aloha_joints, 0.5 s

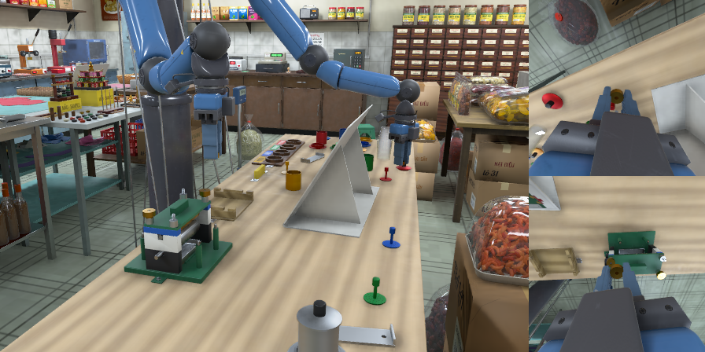R joints 11 26 87 0 -112 -50, 571 -311 1048, 0 -1 -100, 63 -78 1, 23. L joints 26 34 47 0 -80 -29, 565 451 899, 0 0 -100, -5 -100 0, 23. Torso joints 830. Base. Camera 1344 -878 1273, -70 65 -28, 68 73 1
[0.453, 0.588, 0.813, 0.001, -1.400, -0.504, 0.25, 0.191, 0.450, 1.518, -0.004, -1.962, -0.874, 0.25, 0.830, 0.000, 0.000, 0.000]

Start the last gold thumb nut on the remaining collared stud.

[0.489, 0.287, 1.456, 0.001, -1.742, -0.539, 0.00, 0.190, 0.451, 1.516, -0.004, -1.962, -0.874, 0.00, 0.830, 0.000, 0.000, 0.000]
